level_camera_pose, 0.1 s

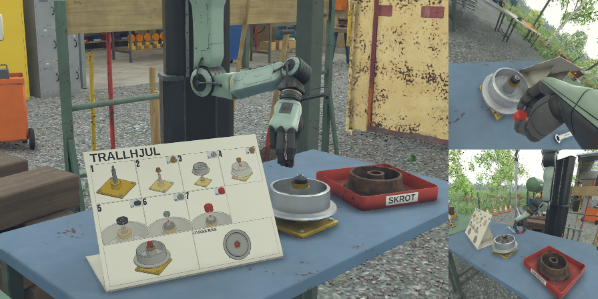R 183 470 1689, 0 100 1, -37 1 -93, 19, tips 20 38 148, 31 77 150, 8 75 149, -13 51 68. Base. Camera 614, 0 25 97, 100 0 0
R546617672500600501463501407019t500500500i500500500m500500500r500500500 B500500500

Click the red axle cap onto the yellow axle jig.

R547616663500600500487500401004t504536484i497480493m499482492
